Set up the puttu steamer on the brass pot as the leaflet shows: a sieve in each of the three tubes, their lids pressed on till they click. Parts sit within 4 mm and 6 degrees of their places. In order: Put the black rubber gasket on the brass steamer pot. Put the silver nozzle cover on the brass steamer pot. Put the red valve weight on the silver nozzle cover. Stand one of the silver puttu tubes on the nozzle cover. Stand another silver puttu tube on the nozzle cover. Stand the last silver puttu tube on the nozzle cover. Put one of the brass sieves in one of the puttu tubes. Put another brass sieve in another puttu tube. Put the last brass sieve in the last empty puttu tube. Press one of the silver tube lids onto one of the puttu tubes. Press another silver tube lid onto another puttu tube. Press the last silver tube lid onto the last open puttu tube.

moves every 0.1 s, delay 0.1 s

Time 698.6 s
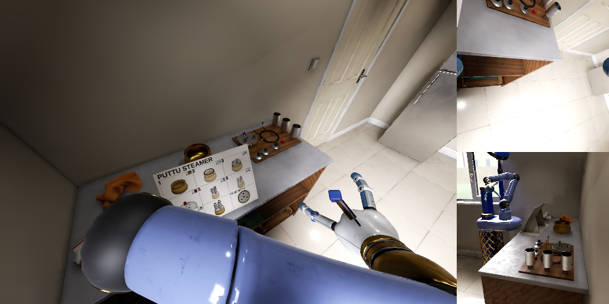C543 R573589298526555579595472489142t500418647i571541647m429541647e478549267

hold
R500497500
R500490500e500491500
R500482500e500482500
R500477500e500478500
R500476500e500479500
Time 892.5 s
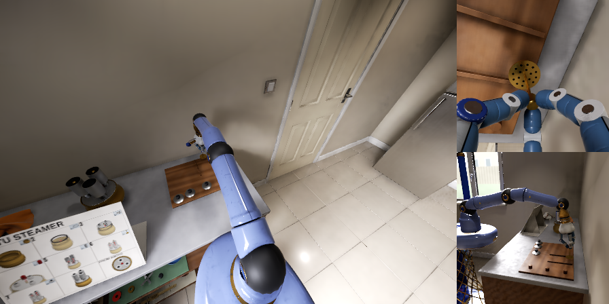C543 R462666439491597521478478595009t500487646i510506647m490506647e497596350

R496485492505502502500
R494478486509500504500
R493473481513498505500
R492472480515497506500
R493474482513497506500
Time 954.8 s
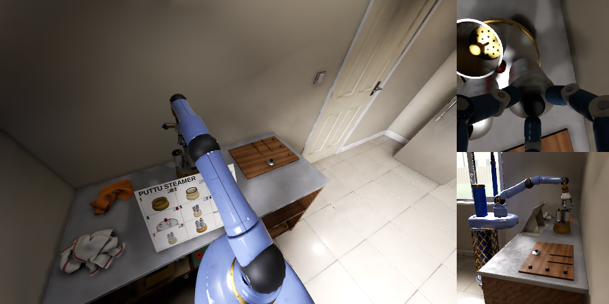C543 R446636419493599513538490592030t500477646i520512646m480511646e486579337

R510483501501501500500
R520491502502502501500
R533498502506504503500
R544503502510505504500
R548506501513506505500
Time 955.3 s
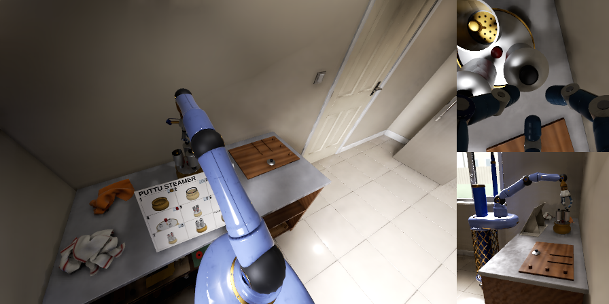C543 R454631420491598518541487590031t500476647i520512646m480511647e491569333

R547509501515507505500
R542510500514507505500
R537510500512507504500
R530509501510506502500
R524508501508505502500
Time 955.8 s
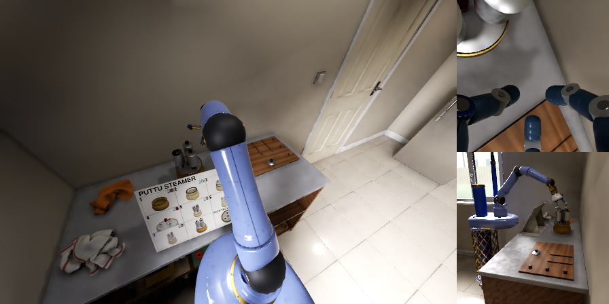C543 R478635422486589543553470579031t500476647i520512646m480511647e502551320

R530510502507506502500
R540514503507508502500
R547517504505510502500
R550518503502511501500
R550519504501511501500
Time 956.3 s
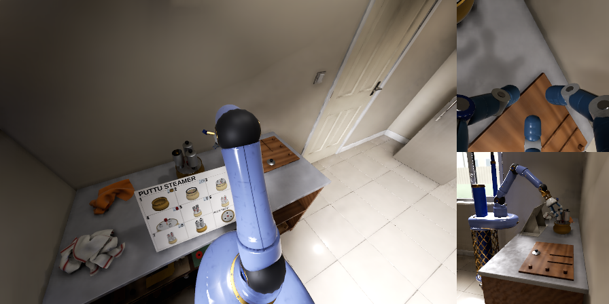C543 R497642424489582556565463567031t500476647i520512646m480511647e510548319

R550520504500511501500
R551520504500512501500
R551520504500512501500
R550519505498511500500
R550519505496511500500
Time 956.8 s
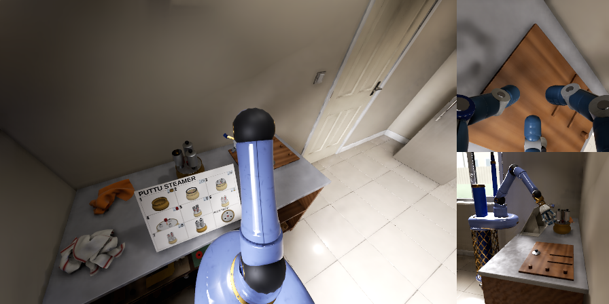C543 R522651426499582557577464553031t500476647i520512646m480511647e519551325

R550520505493511501500
R551519505490511501500
R551519506488511501500
R550518506488510502500
R551518506489508502500
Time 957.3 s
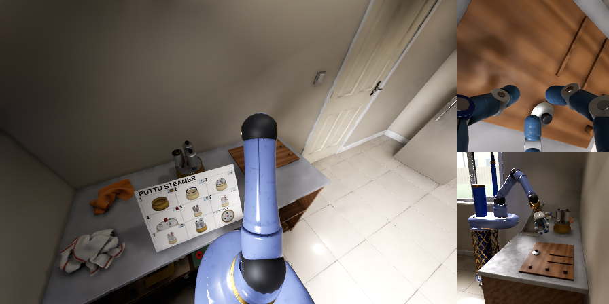C543 R553663428509590543588473539031t500476647i520512646m480511647e525561337

R550518505491507502500
R542516504495506502500
R531513503498504501500
R517508502
hold
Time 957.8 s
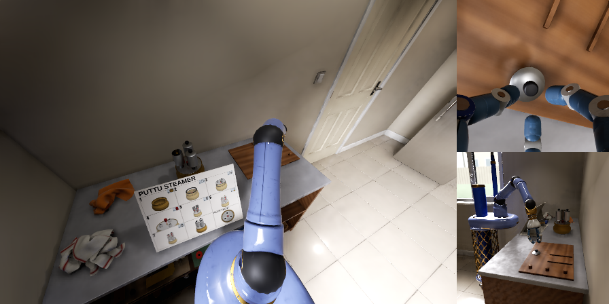C543 R576673430509595528593482531031t500476647i520512646m480511647e536576347

hold
hold
R501508502496501501500
R502516504492501503500
R502520505491501503500
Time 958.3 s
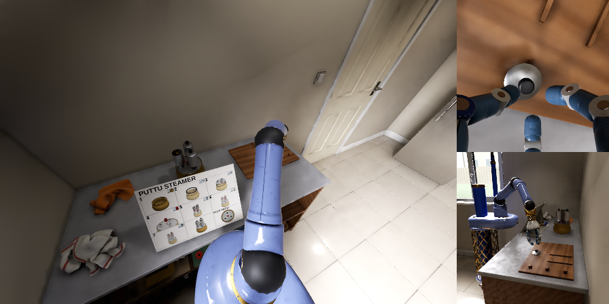C543 R578675431509596526593483531031t500476647i520512646m480511647e538580349

R502520504492501502500
R501519502
R501517500499500501500t500504500i499499501m503498500
R500509499t500506500i497498501m505497500
R500503500500499500500t500506500m505497500
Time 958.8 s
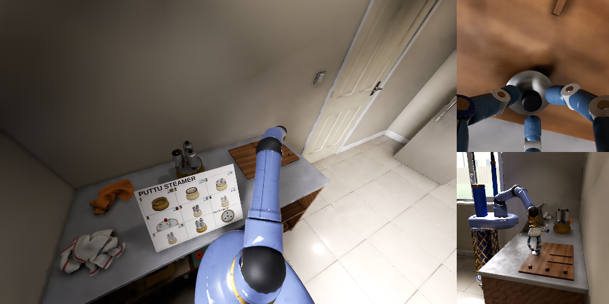C543 R578685431506599515594490531030t500477647i520512646m481511647e541594353

R500500500500498500500t500506500i495497500m505497500
R500500500501498500500t500506500i495497500m505497500
Rt500501499i495497499m503498499
R500499500500499500500t500504498i495497498m505497497
R500500500499498500500t500511495i487493493m514492492
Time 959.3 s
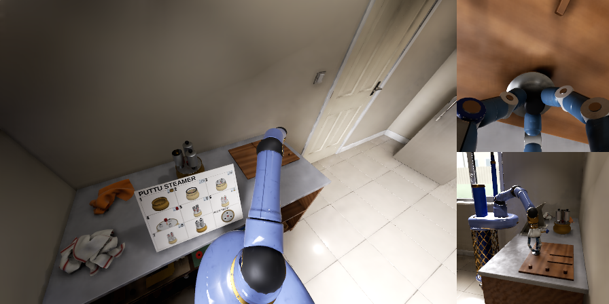C543 R579686432505599516594489534018t500484648i516509648m486508648e541593353

R500500500500498500500t500518491i480489487m521488487
Rt500519490i478488485m522487485
R500498500500499500500i479488486
R500491500t500517491
R500483500
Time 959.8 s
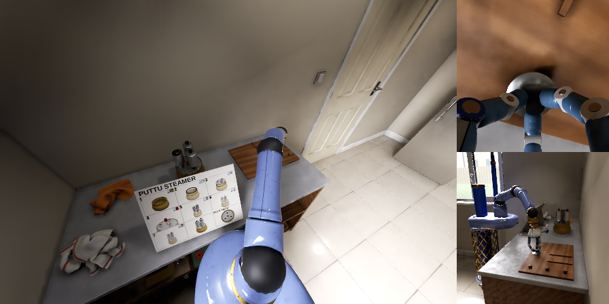C543 R578686431505599516593490536015t500486646i514508646m487508647e542594353

R500477500
R500477500
R500485500
hold
hold
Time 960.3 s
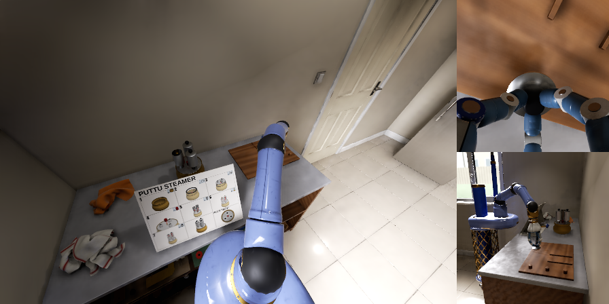C543 R579676432505599516593490536015t500485646i514508646m487507647e541588352

hold
R487493497501498500500
R472485494503497499500
R460479491506495498500
R453478489510494497500
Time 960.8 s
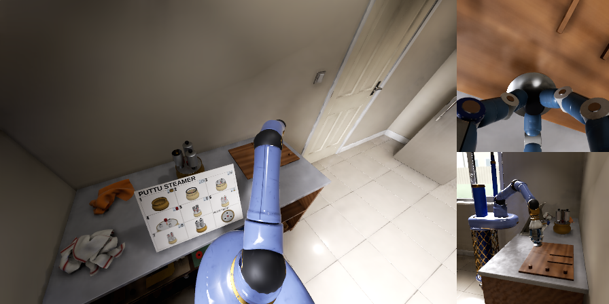C543 R571672430505598520591487539015t500485646i514508646m487507647e537582350

R451477488513493497500
R451476487514492497500
R451476487514491498500
R451476488514491498500
R452476489512491498500
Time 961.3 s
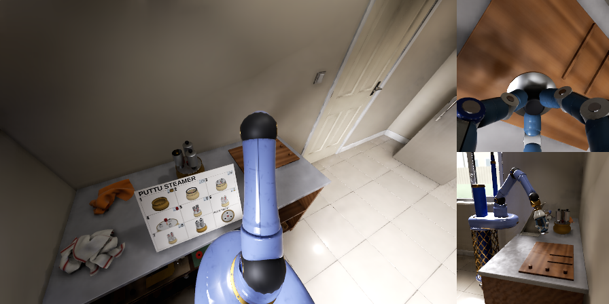C543 R544659425505589545584472547015t500486646i514508646m487507647e524558333

R452476489509490499500
R453475489506489500500
R453475490503489500500
R452475491501489499500
R451476491500489499500
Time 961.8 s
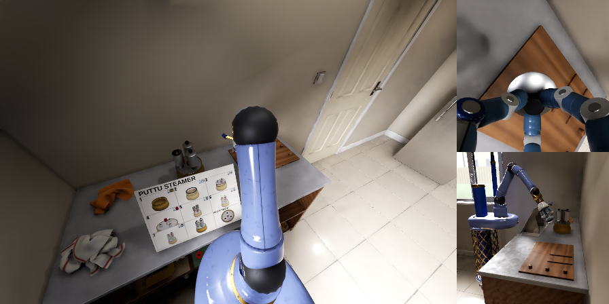C543 R521647420498582557574463556015t500486646i514508646m487507647e517547318

R452476490499489500500
R453476490499489500500
R451477491499489500500
R451478491499489499500
R451479491496489499500
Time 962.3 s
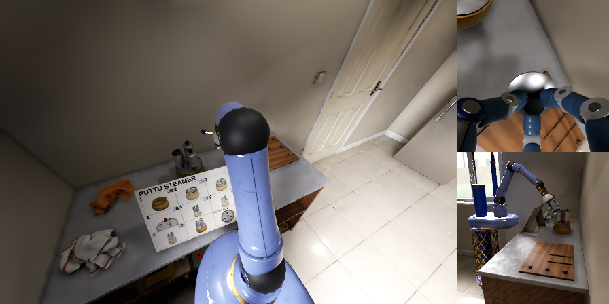C543 R491632414487583554559463571015t500486646i514508646m487507646e511543309

R450480491493490498500
R449481491490490497500
R448484491487490496500
R448487492485490495500m523489486
R447492492485491494500
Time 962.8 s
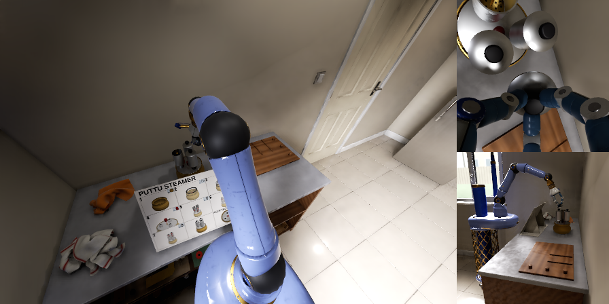C543 R463623409483592536542474587015t500486646i514508646m486506646e502545310

R447499492486492494500
R449506492488493495500
R460513494492495496500
R474518496495496498500
R485519497497497499500
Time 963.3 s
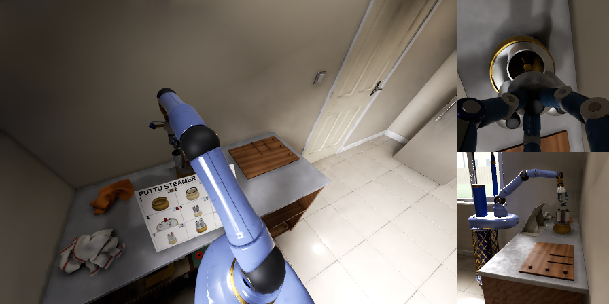C543 R440624404490598515530489595015t500486646i514508646m487507646e487562323

R492517499499498500500
R497511500
hold
hold
R500499500
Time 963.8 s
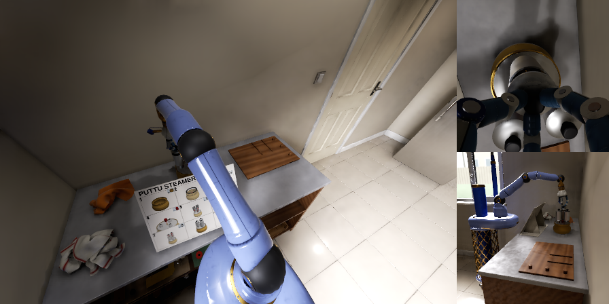C543 R435631403490599512527491596015t500486646i514508646m487507646e484566326

hold
R499502501498500498500m523490486
R499505502497500497500
R499508502497500497500
R500508500497500498500
R500510500
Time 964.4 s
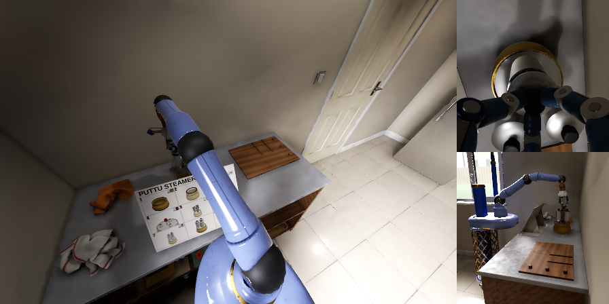C543 R435633404494599509526493596015t500486646i514508646m487507646e482570328

R500511501
R500508500
R500504499
R500500500
R500497501
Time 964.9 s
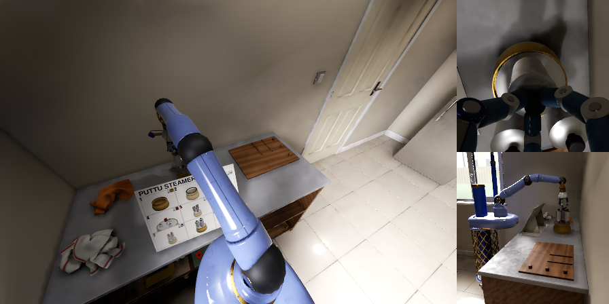C543 R435637404494600508526494596015t500486646i515508646m487507646e481572330

R500494501
R500492500
R500494499
hold
hold
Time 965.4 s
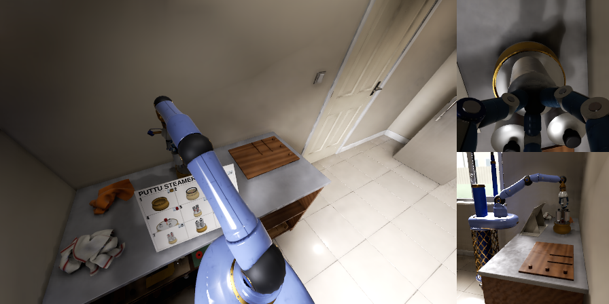C543 R435634404494600507526494596015t500486646i515508646m487507646e481572330

R500503500
R500507500t500512494i483492491m518493490
R500505500t500504498i494497497m506497497
Rt500499500i501500500m499500500
Rt500499500i501500500m499500500
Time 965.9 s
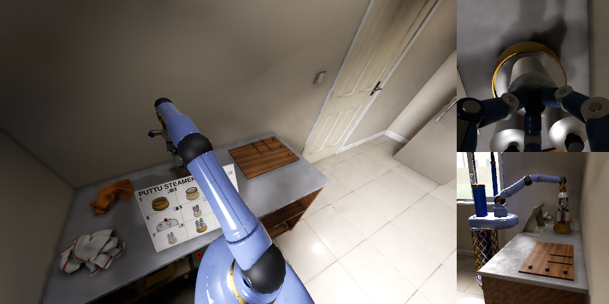C543 R435636404494600507526495596015t500486646i515508646m487508646e481572329

Rt500498500i501501500m499501500
Rt500498500i501501500m499501500
Rt500494500i504503500m495503500
Rt500494500i505503500m494504500
Rt500495500i503502500m496503500
Ri501501500
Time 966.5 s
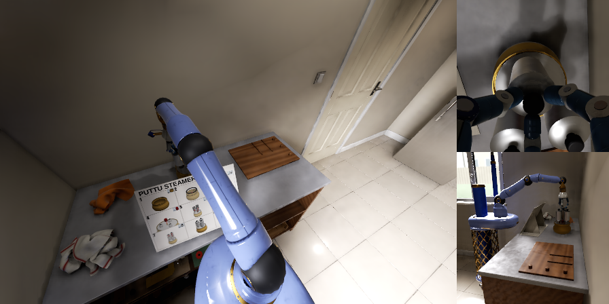C543 R435636404494600507526495596027t500479647i520511647m482510647e481572329

R500499500
R500490500
R501481500
R505481502502500501500
R510486504505501503500t500497500i502501500m498501500
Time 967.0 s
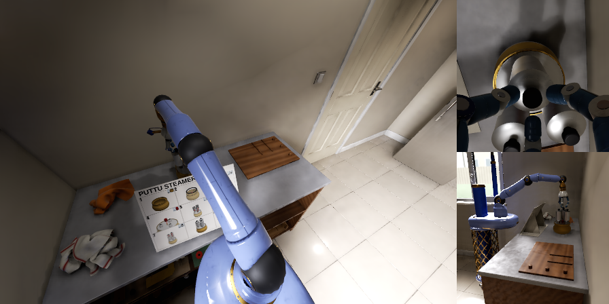C543 R435632404494600507526495596031t500477647i521512647m480512647e482572330

R516488506509503505500t500492500i506504500m493504500
R520489507512503507500t500487500i511507500m488507500
R521491507514503508500t500484500i514509500m485509500
R522492507515504508500t500483500i516509500m484509500
R524492508514505507500t500488500
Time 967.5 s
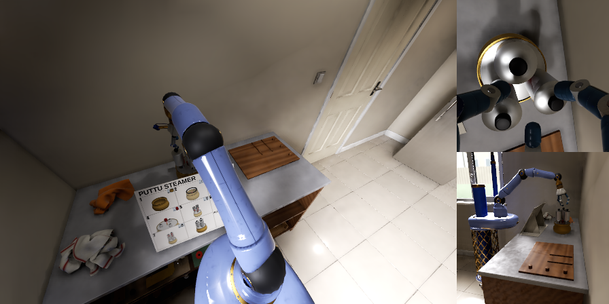C543 R443626408485596525531481593055t500464647i530518647m469518647e490557320

R525492509511505506500
R521493509507505504500
R519495508504504502500
R525494511504506501500
R534492515504508502500
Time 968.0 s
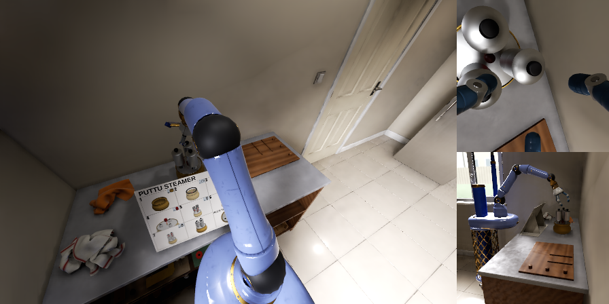C543 R455622413479588543542469585080t500452647i541524647m459524647e499548312

R541491518503509502500
R544493520503510501500
R543497520504510501500
R538500517504508502500
R528504512504505501500
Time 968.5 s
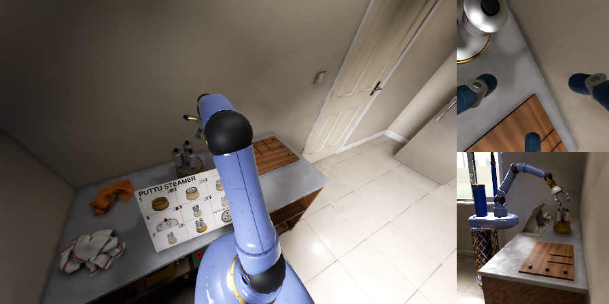C543 R476619423484584552556465575080t500452647i542524647m459524647e505546313

R517507507503503501500
R507505503
R502502501
hold
hold
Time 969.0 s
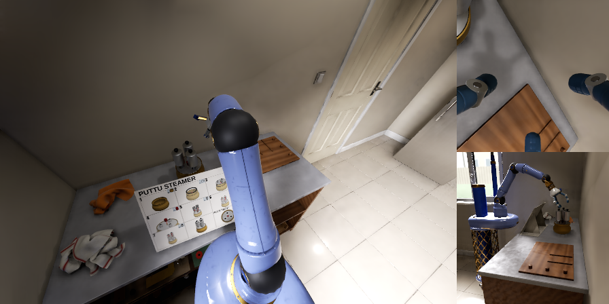C543 R485621426486582556561463570080t500452647i542524647m458524647e507546314

hold
hold
hold
hold
hold
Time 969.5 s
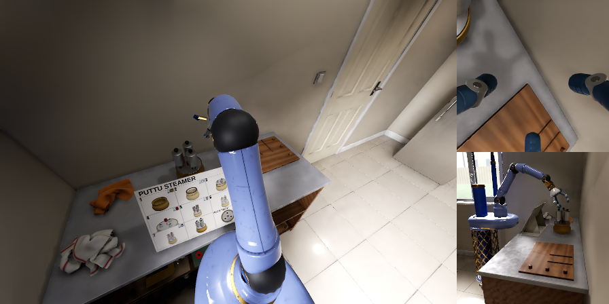C543 R485621427486582556561463570080t500452647i542524647m458524647e507546314

hold
hold
hold
hold
hold
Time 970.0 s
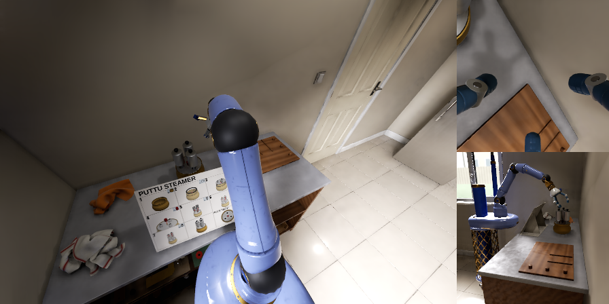C543 R485621427486582556561463570080t500452647i542524647m458524647e507546314

done
